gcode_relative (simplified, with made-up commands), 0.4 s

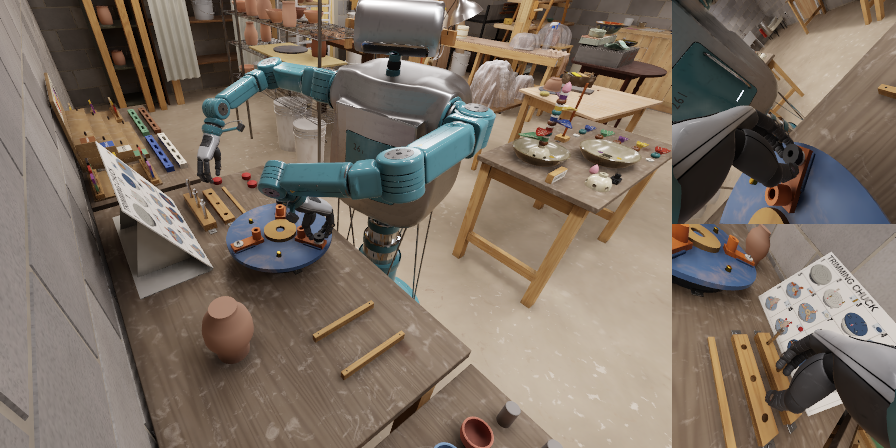R 399 -461 112, 0 0 -100, 92 39 0, 35, tips 15 22 124, 24 72 125, 6 71 126. L 389 21 119, -1 -3 -100, 95 -30 0, 19, tips 12 -29 123, 24 -66 126, 6 -60 125. Base. Camera 910 509 706, -61 -50 -61, -65 76 3

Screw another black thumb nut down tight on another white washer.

T2 G91 G1 X-0.1 Y0.1 Z-0.1 A-0.1 B0.3 C-3.1 S4.3
T2 M100 (thumb) 1.9 -0.9 0.3
T2 M100 (index) 0.3 -1.7 0.4
